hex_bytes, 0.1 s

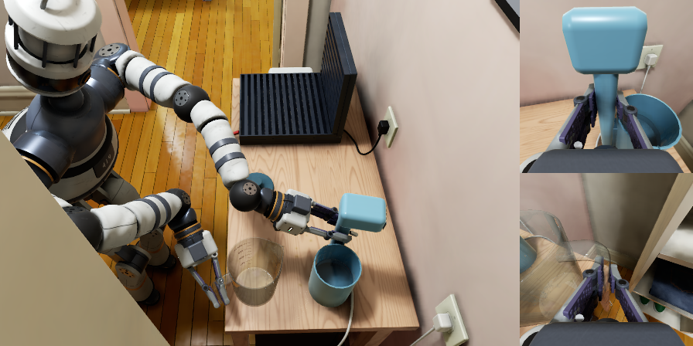R -94 841 291, 42 55 -72, -88 4 -48, 9. L 181 748 410, 93 33 -17, -19 1 -98, 28. Camera 1654, 0 80 60, 100 0 0

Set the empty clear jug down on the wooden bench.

7F27F980C7FA8007F7BE58008008077EE7EC7EC802
